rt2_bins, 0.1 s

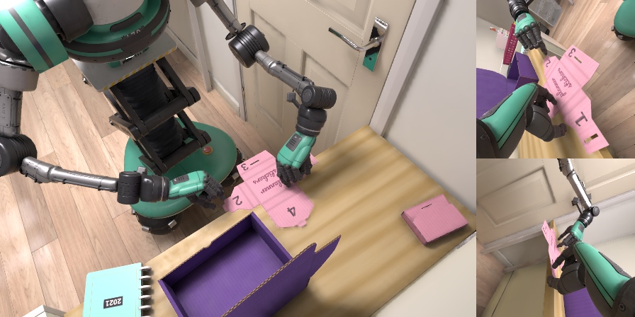R 530 -77 14, 57 27 -78, 5 93 36, 8, tips 15 30 124, 15 63 126, 6 43 74, -10 40 66, -21 39 60. L 622 125 19, 38 2 -93, 15 98 9, 29, tips 15 -17 124, 15 -78 126, 6 -44 74, -10 -41 66, -22 -39 59. Base. Camera 909 -230 792, -47 30 -83, 64 77 -9

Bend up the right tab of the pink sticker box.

0 128 129 128 128 128 128 233 128 128 128 128 128 128 128 128 128 128 128 128 128 128 128 128 128 128 128 128 128 184 128 128 128 128 128 128 128 128 128 128 128 128 128 128 128 128 128 128
